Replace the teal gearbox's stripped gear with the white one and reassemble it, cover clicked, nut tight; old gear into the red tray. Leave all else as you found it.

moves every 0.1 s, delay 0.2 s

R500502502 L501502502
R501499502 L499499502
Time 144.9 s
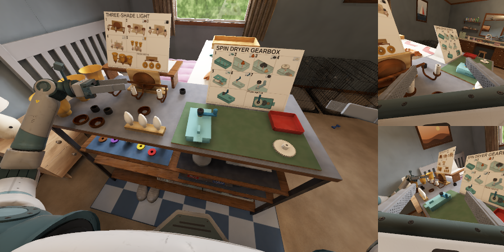C547 R595552313423508564560543567128e644627241 L433574382594508533534471411128e362611289

R501493502e504488497 L499494502e493489490
R501484501e504479497 L499485502e493480490
R501475501e505470497 L500476502e493471491
R501468501e508463498 L500469502e492466492
R501469502e507464498 L500469502e492466492
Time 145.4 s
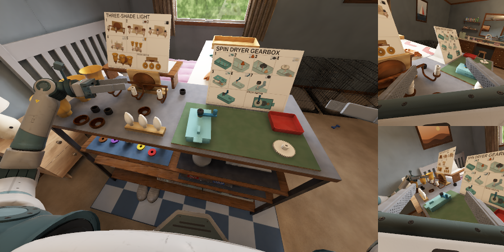C547 R595551313423507564560543567128e644626241 L433573382594507534534471411128e362611289

R501470502e507464498 L500470502e492466491
R501473502e504468497 L500473502e493468490
R501473502e504468496 L499473502e493468490
R501473501e503468496 L499474502e493469490
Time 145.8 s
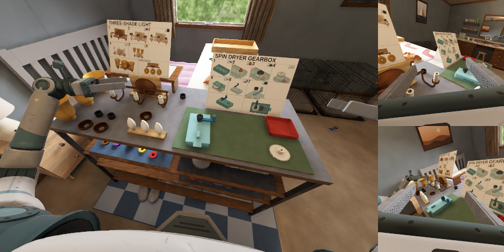C547 R595550313423508564560543567128e645625242 L433572382594508534534471411128e362610290

R501474502e503469496 L499474503e493469490
R501475502e503469496 L500475503e493469489
R501479502e500473495 L500479503e494471488
R501485502e499480495 L500486502e494478487
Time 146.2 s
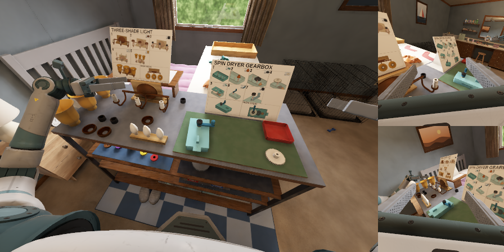C547 R595550313423508564560543567128e645625242 L433572382594508534534471411128e362610290

hold
hold
hold
hold
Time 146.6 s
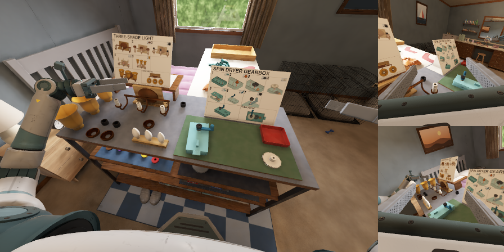C547 R595551314423507564560543567128e644627242 L433574382594508534534471411128e362611290

B498500500
B489499500
B474497501
B459495502
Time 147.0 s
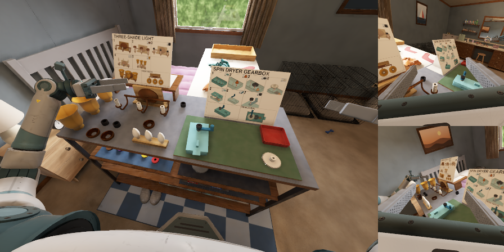C547 R595552313423508564560543567128e644627241 L433574382594508534534471411128e362611290

B451494501
B450494501
R507499491 B457494502
B469495501
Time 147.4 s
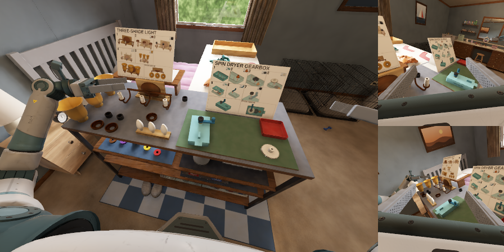C548 R596551309424508564560544567128e645626237 L434574378594507534534471411128e363609285

B485498501
hold
hold
hold
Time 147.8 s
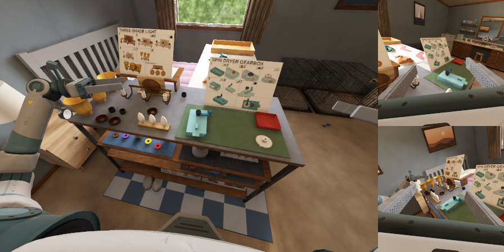C548 R594550308424507564560543567128e643625236 L432572377594507534535472411128e360609282

hold
hold
hold
hold
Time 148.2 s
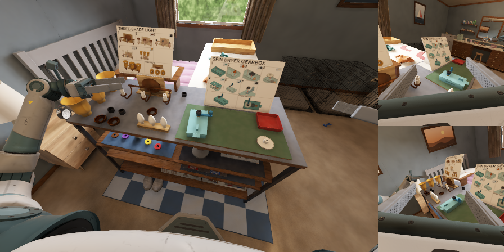C548 R594550307423507564560543567128e643625233 L432573376594507534534471411128e359609280

hold
hold
hold
hold
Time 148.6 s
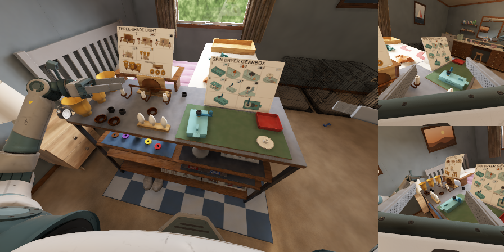C548 R594550307423507564560543567128e643625233 L432573377594508534534471411128e360609280

hold
hold
R496505515497502497460 L514504506500502506460
R492509532493504493460 L529508513501505511460
R487513549489506489460 L545512520501507517460
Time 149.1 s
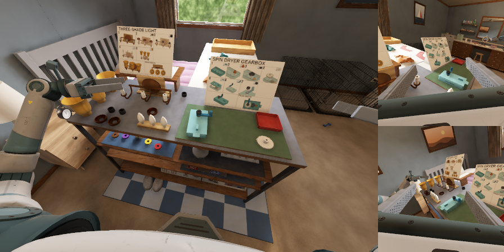C548 R594550307423507564560543567128e643625233 L432573377594507534534471411128e360609280

R484516559486507487460 L554514524501508520460
R481519560486508486469e538435522 L556514524501508522462
R480520557486509486500e533432528 L556513522501508522500
R480522551487509486500e524438535 L553512518501508521500
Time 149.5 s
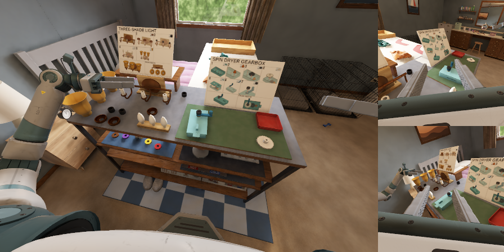C548 R590553320428521566567544560048e651614237 L444576382594521527532477408056e362604291

R481522547487509487500e512452547 L551512515501507520500
R481525544487509487500e495472565 L550512513501507520500
R479529543486509486500e483482576 L552513511501508521500
R476533543485509485500e477483579 L555516510501508522500
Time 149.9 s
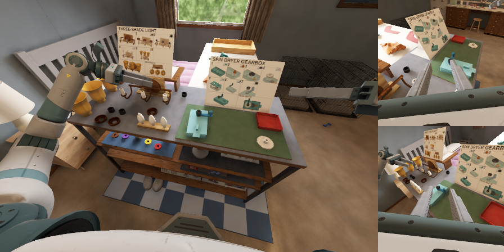C548 R584560338438542567578541547043e660595247 L461580389589542519528485405048e371597309

R474538542484510484500e474480576 L556518508501509523500
R475543538484510484500e469483571 L556520505502509523500
R476546533484510483500e466487566 L553521501502509523500
R477549529484510483500 L550524498502509523500
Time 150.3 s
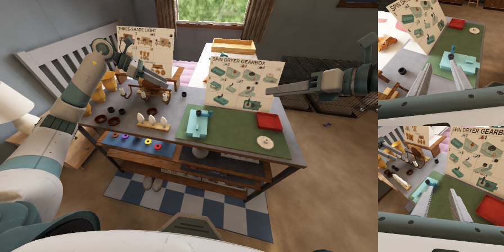C548 R577570352452561563588535533043e654589269 L478585392578561512522491403048e385589324

R478551524484510483500 L547525496501509524500
R479553520483510483500e467485548 L543527495501509524500
R481553516483509483500e473476541 L539528493501509524500
R484551512484509483500e476469537 L535528491502509524500
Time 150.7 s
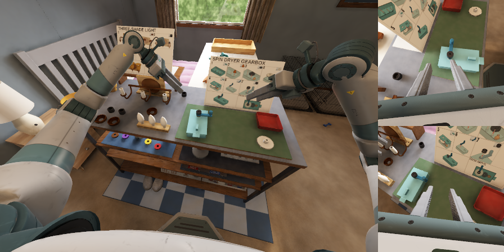C549 R570585362471579554596523517043e643586289 L495592392561579505513497401048e402582336

R486547508485508485500e475472534 L531528489502509523500
R489539505488508487500e478477528 L527527488502510523500
R493525502492505492500e484485519 L523527488501510523500e549475513
R496513500 L520525487501510524500e546465512
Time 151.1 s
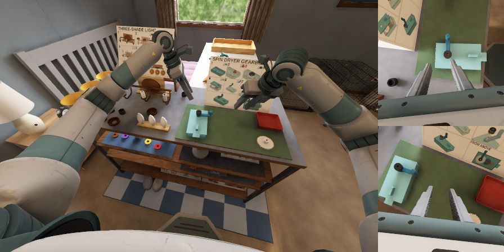C549 R564602367492591540600507505043e635579301 L507601390538592501503500400048e419576344

L517523488502509524500e543458510
L513519488502508522500e542459508
R500500499500500500500 L507512492501506515500e529471504
R499500499
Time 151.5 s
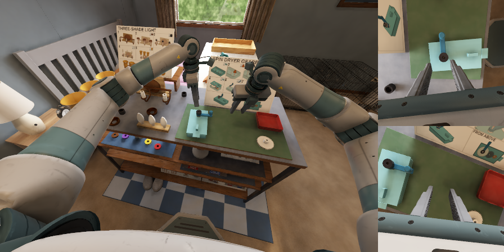C549 R562608368500594534600500500043e631575305 L514610386513599499491500400048e434567347

hold
hold
hold
hold
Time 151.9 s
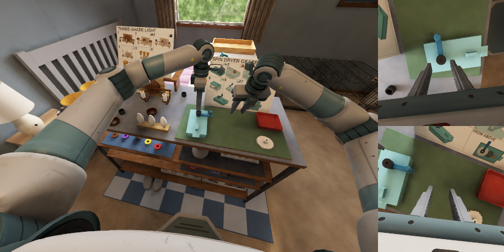C549 R562608368500594534600500500043e631575305 L516613385500600500486500401048e440560349

hold
hold
R499501498 L499501498
hold
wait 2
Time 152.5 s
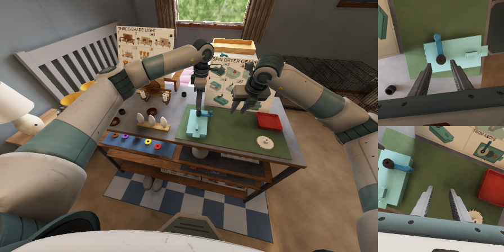C549 R562608368500594534600500500043e631575305 L516613384500600500486500401048e440560348

L499502498
L500511499
L500520499
L500528499
L500530499
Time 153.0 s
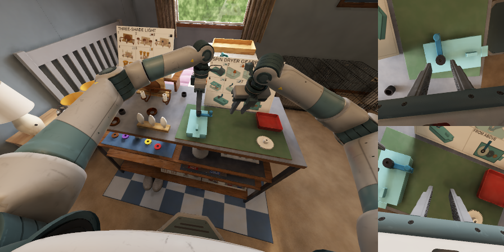C549 R562609368500594534600500500043e631575305 L516614384500600500486500401048e440560349

L500528499
L500524499
L500516499
L499509498
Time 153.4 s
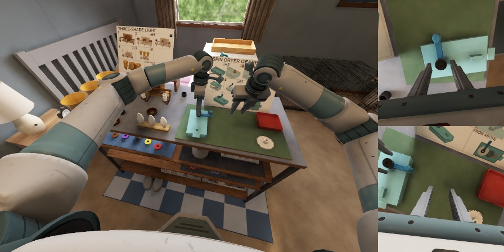C549 R562609368500594534600500500043e631575305 L517623384500600500486500401048e440565348

L499503499
L499501499501500500460
L499500499501500500460
L499500499500500500466
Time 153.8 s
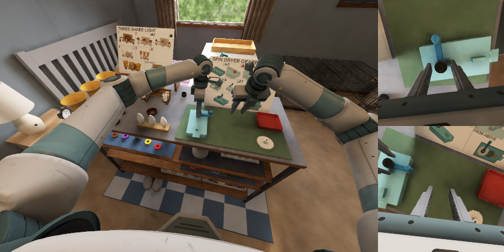C549 R562609368500594534600500500043e631575305 L517626384500600500486500401047e440567348

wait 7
L498502499
L498504499500498500500
L498505499500488500500
L498505499500475500500
L499505499500457500500
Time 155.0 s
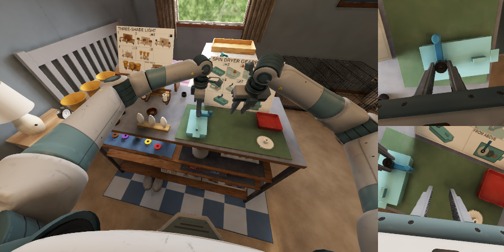C549 R562609368500594534600500500043e631575305 L517626384500600500487500401031e440567348

L499505499500444500500
L499505499500434500500
L499505499500430500500
L498505499500429500500
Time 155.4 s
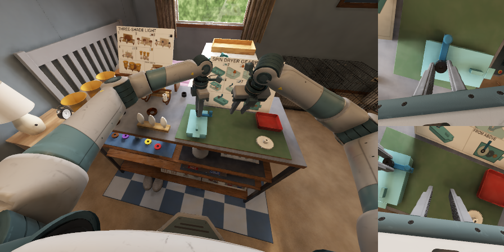C548 R562609368500594534600500500043e631575306 L517626385500600500532500405031e440568348

L498505499500429500500
L498505499500429500500
L498505499500428500500
L498505499500428500500e504513498
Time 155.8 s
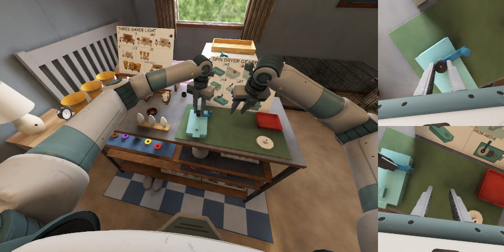C548 R562609368500594534600500500043e631575306 L517626385500600500589500455031e440570348

L498505499500428500500e506515498
L498505499500428500500
L498505499500428500500
L498505499500429500500
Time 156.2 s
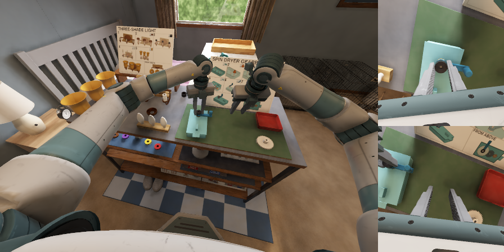C548 R562608368500594534600500500043e631575306 L517626385500600500595500531031e441573347

L498504499500428500500
L498504499500427500500
L498503499500429500500
L498503499500448500500
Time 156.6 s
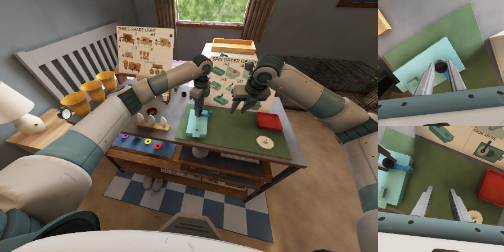C548 R562608368500594534600500500043e631575306 L517626385500600500545500589031e442577347

L498503499500470500511
hold
hold
hold
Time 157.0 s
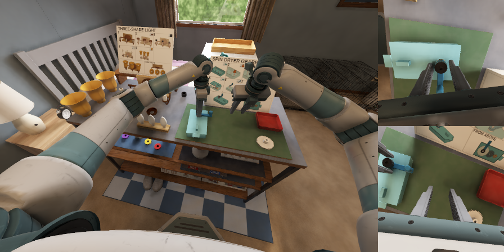C549 R562608368500594534600500500043e631575305 L517626384500600500493500600042e443580346

hold
hold
L500500499500523500500e498486503
L499500499500545500500
L499500499500564500500
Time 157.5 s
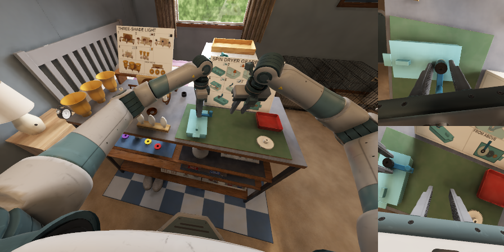C549 R562608368500594534600500500043e631575305 L517627384500600500491500600042e443580346

L499500499500571500500
L499500499500573500500
L499499499500574500500
L499500499500574500500
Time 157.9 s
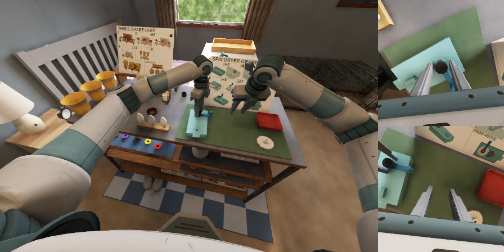C549 R562608368500594534600500500043e631575305 L517627384500600500555500584042e442575347

L500500499500574500500
L499500499500574500500
L500500499500574500500
L499500499499574500500
